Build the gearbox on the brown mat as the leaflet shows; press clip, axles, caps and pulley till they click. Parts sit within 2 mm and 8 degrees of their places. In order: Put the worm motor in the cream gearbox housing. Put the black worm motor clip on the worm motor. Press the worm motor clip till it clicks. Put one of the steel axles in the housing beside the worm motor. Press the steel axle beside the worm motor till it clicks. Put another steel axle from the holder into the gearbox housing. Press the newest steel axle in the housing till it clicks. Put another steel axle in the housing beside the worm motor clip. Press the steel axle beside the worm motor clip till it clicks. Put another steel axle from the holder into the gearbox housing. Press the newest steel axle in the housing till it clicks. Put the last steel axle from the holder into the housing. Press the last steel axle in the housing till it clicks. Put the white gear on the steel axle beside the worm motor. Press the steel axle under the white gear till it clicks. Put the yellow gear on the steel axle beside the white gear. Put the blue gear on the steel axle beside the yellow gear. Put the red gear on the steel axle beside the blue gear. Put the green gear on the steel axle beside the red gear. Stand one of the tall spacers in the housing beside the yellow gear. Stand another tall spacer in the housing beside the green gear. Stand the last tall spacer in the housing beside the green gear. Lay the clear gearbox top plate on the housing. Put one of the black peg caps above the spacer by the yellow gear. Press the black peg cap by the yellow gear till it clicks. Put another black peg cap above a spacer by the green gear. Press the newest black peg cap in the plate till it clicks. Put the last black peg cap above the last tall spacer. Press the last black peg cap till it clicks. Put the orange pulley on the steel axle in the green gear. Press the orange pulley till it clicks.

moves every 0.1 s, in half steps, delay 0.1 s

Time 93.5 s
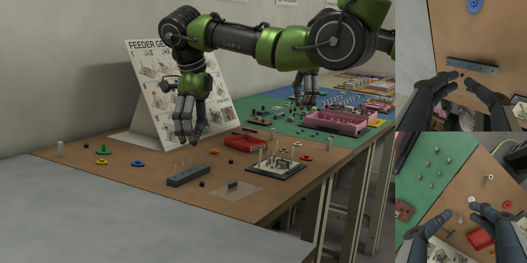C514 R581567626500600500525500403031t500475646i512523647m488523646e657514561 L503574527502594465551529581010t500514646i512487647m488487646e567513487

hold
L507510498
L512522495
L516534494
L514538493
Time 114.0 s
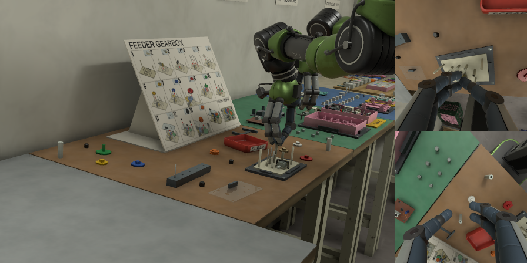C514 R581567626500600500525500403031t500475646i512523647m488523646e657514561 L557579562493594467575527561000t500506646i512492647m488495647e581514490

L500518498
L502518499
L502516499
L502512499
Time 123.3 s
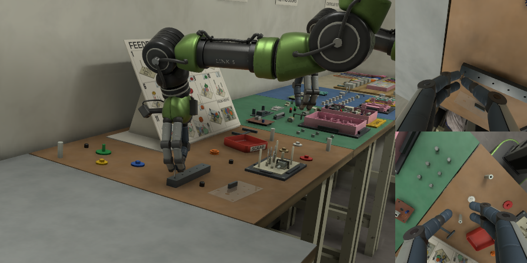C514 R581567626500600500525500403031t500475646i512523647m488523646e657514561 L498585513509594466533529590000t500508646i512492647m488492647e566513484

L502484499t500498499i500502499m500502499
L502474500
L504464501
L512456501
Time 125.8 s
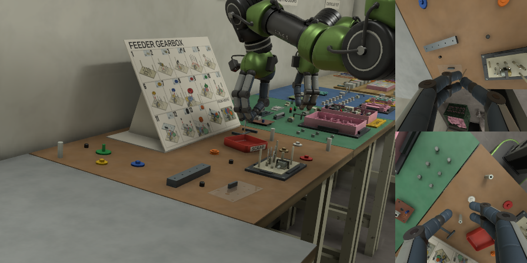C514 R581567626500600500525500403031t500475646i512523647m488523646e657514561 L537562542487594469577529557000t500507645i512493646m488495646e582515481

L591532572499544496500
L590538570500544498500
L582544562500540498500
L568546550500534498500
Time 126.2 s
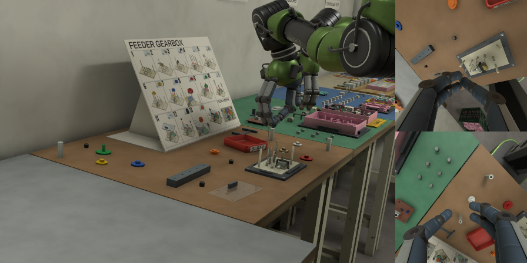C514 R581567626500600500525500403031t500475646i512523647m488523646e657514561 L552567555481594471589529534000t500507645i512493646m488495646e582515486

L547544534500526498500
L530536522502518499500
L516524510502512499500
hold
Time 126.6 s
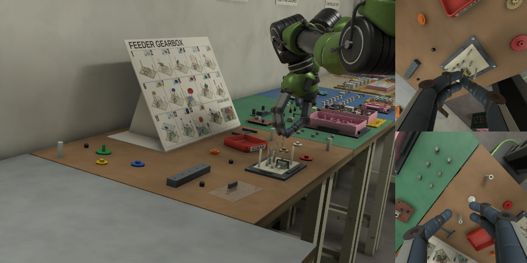C514 R581567626500600500525500403031t500475646i512523647m488523646e657514561 L561574562476594475594529518000t500507645i512493646m488495646e582514491

hold
hold
L500500498
L502502500i500502499
L502506500
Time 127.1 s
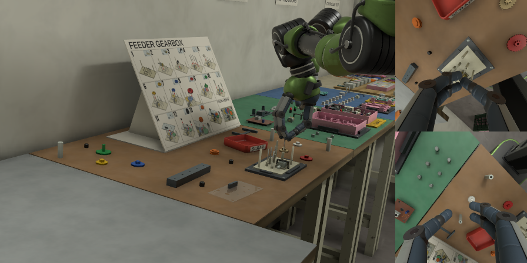C514 R581567626500600500525500403031t500475646i512523647m488523646e657514561 L562576563476594476595528516000t500507645i512493646m488495646e582514491

hold
L500506498
L501504496
L499506496i500502500
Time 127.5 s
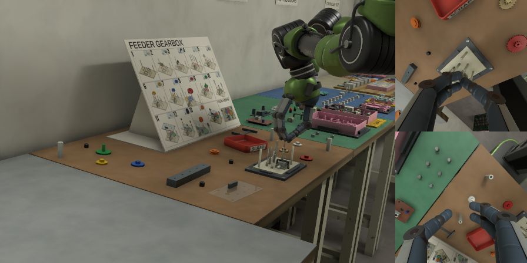C514 R581567626500600500525500403031t500475646i512523647m488523646e657514561 L562577563476594476595528516000t500507645i512493646m488495646e582514491

L501506496
hold
hold
hold
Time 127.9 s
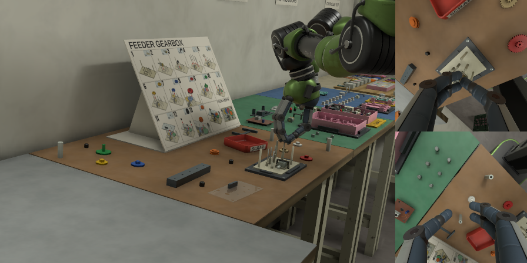C514 R581567626500600500525500403031t500475646i512523647m488523646e657514561 L562578563476594476595528516000t500507645i512493647m488495646e582514491

L500494498
L500490498
L500490498
hold
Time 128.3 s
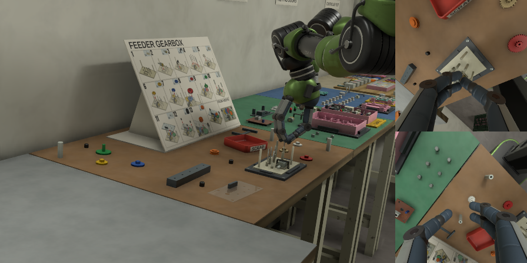C514 R581567626500600500525500403031t500475646i512523647m488523646e657514561 L562577563476594476595528516000t500507645i512493647m488495646e582514491

hold
hold
L500498498
L498498500499500498500
hold
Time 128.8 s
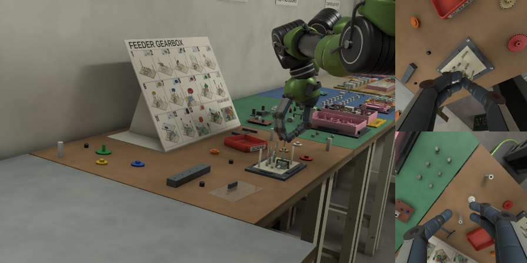C514 R581567626500600500525500403031t500475646i512523647m488523646e657514561 L562577563476594476595528516000t500507645i512493647m488495646e582514491

L500502500
L500504498
L501506496
hold
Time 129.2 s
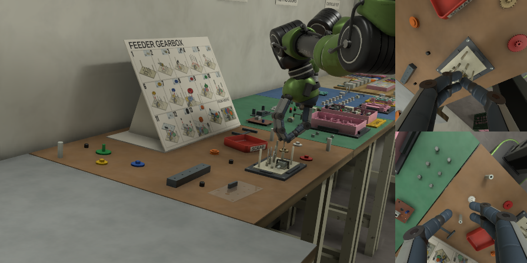C514 R581567626500600500525500403031t500475646i512523647m488523646e657514561 L561577563477594475595527516000t500507645i512493647m488495646e582514491

L501506496
hold
hold
hold
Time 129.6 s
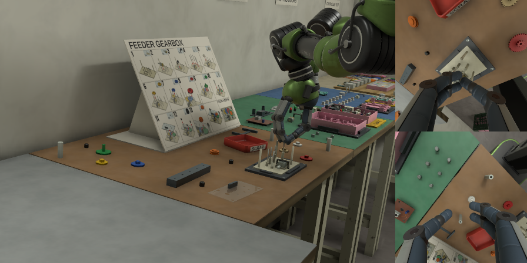C514 R581567626500600500525500403031t500475646i512523647m488523646e657514561 L561578563477594475595527516000t500507645i512493647m488495646e582514491

hold
L500508498
L500516498
L500524498
L502526499
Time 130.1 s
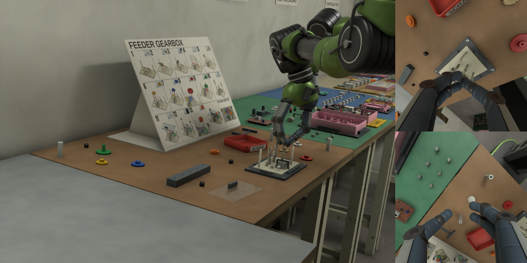C514 R581567626500600500525500403031t500475646i512523647m488523646e657514561 L561580563477594475595527515000t500507645i512493647m488495646e582514491

L502522499
L502514499
L500506498
hold
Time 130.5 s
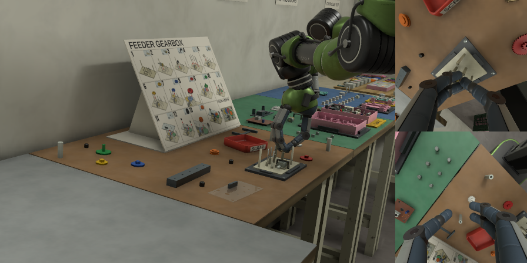C514 R581567626500600500525500403031t500475646i512523647m488523646e657514561 L562583563477594475595527516000t500507645i512493647m488495646e582514492

hold
hold
Lt500499500i500501500
Lt500501500i500499500m500499500
Lt500502500i500498500m500497500
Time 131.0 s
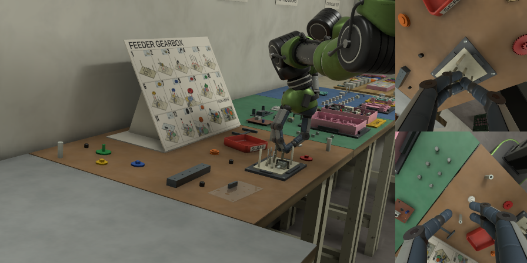C514 R581567626500600500525500403031t500475646i512523647m488523646e657514561 L562583563477594475595527516000t500507645i512493647m488495646e582514492

Lt500504500i500496500m500496500
Lt500505500i500495500m500495500
hold
hold
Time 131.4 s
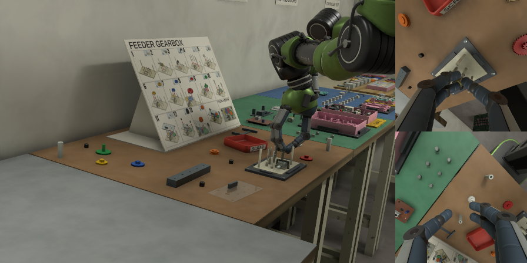C514 R581567626500600500525500403031t500475646i512523647m488523646e657514561 L561583563477594475595527516002t500510645i512490647m488491646e582514492

L500498498500498498500m500498501
L499492498503496495500t500501500
L499486496509494490500
L497482495512490484500
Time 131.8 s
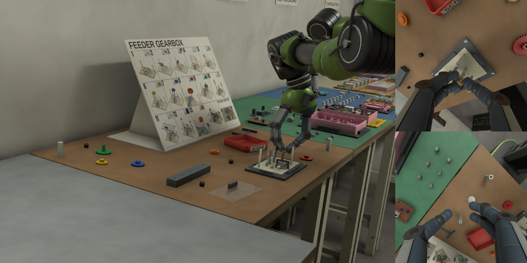C514 R581567626500600500525500403031t500475646i512523647m488523646e657514561 L561583563479595476595525517008t500513645i512488647m488488647e582514492

L496484493515488483500
L496484493515488481500
L496486493515488481500
L493486494515488481500
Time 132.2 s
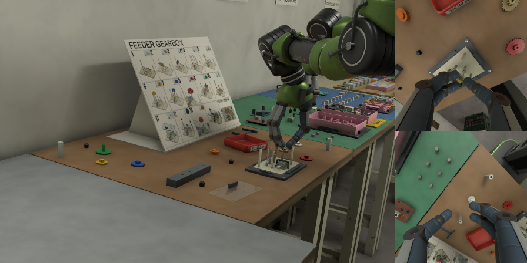C514 R581567626500600500525500403031t500475646i512523647m488523646e657514561 L561580562490598483596514525008t500513645i512488647m488488647e582515488

L493490496515488481500
L491492496517488482500
L491492496517486482500
L489494495517486482500
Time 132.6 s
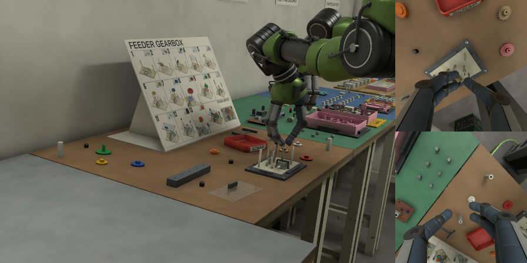C514 R581567626500600500525500403031t500475646i512523647m488523646e657514561 L560579562502600492595500532008t500513645i512488647m488488647e582515485

L488498497515486481500
L488502497516486479500
L488502499517486480500
L490504498517488480500
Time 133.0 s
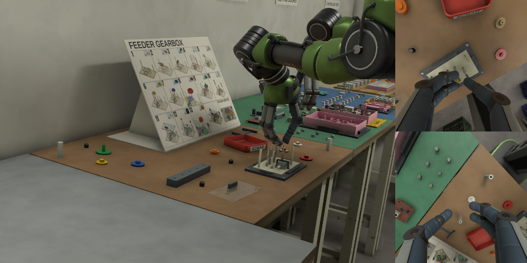C514 R581567626500600500525500403031t500475646i512523647m488523646e657514561 L558578562514599502591486539008t500513645i512488647m488488647e582515483

L493506496516488483500
L497508495511492488500
L500508498
L503514497
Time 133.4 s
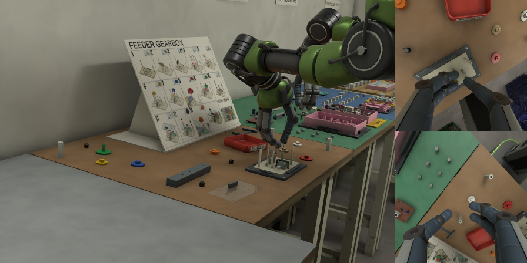C514 R581567626500600500525500403031t500475646i512523647m488523646e657514561 L557579562523597511587474543008t500513645i512488647m488488647e582515481

L505522497
L505530495
L505538495
L504536493
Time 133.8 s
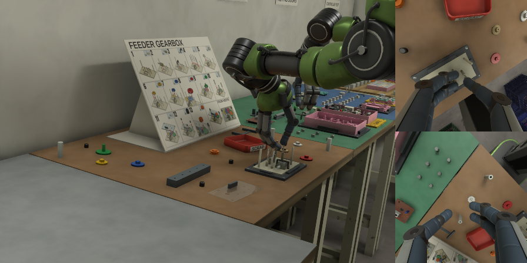C514 R581567625500600500525500403031t500475646i512523647m488523646e657514561 L557581562524596513586473543008t500512644i512488647m488488647e582515481

L504536493t500501503
Li500501499
Lt500501504
hold
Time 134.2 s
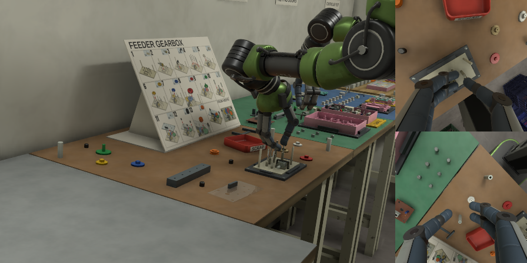C514 R581567625500600500525500403031t500475646i512523647m488523646e657514561 L557581562525596514586472542007t500513644i512488647m488488647e582515481

Lt500502504
R499502498500504502500t500505500i500495500m500496500 L503528495
R498508491497508503500 L503516497t500502504
R498516483495514505500t500505500i500495500m500496500 L503504497
R497526472490520508500t500505500i500495500m500496500 L500492498
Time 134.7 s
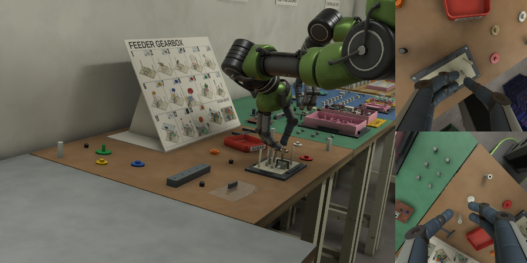C514 R581567625499600500523500403025t500478646i512520647m488521646e657514561 L557581562525596514586472543008t500513645i512488646m488488647e582515481

R498534467489526510500t500504500m500496500 L500482498495500503500
R499542465489530512500t500503499i500497499m500498500 L502472500
R500544467489530512500t500502500i500499500m500498500 L499464496498502501500t500500499
R501542471489526512500t500503499i500497499 L495464488500506502500t500499498
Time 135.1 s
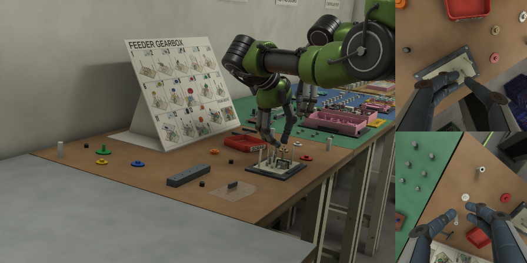C514 R580573620494600494510495401016t500483645i512516647m488517646e659514560 L557578562524596512586474543009t500515648i512488646m488488647e582516481

R501536478491522510500t500500501i500500501 L486468480500516502500t500499498
R501528486494516509500 L482474475499530504500
R500518492497512505500i500501500 L473478467507540514500
R501510496 L468480455519540532500
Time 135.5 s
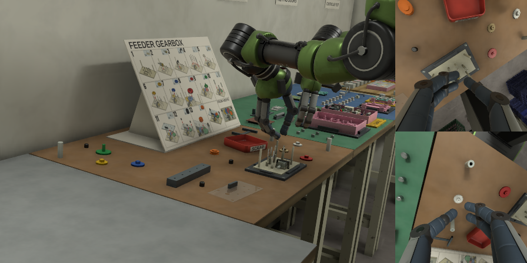C514 R580579616487599490497490401014t500484646i512515647m488516646e660513560 L555573559523597510590475536008t500513646i512488646m488488647e581515482

L464480446532540547500
L465482442533542558500
L466486444530550561500
L469490449522556561500
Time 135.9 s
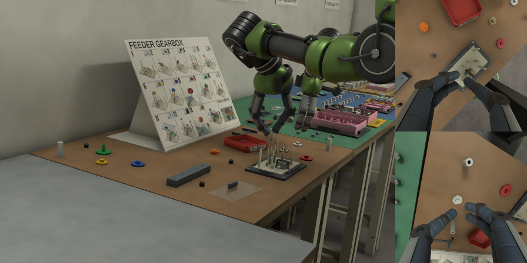C514 R580581616486598490494489401015t500483646i512515646m488516646e661513559 L549570552504598520599493512008t500513646i512488646m488488647e587516475

L470492455512562559500
L472494462504566557500
L476494465497570553500
L477496468492572549500
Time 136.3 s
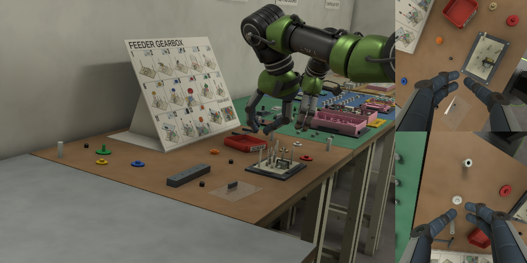C514 R580581616485598490494489401015t500483646i512515646m488516646e661513560 L543568544480593532594527479008t500513646i512488646m488488647e595515466

L479496468485574544500
L477496469480574540500
L477496469474576537500
L477496469471576534500
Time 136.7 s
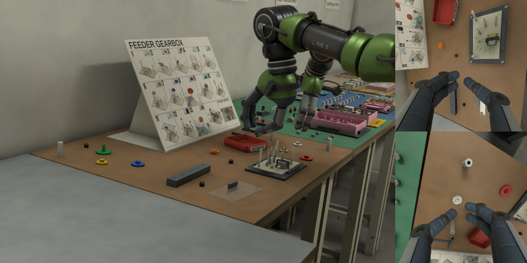C514 R580581616485598490494489401015t500483646i512515646m488516646e661513560 L538567539471588537566547441008t500513646i512488646m488488647e598514462

L477496469466576529500
L475496469463574526500
L473494467458572520500
L469494466453572515500
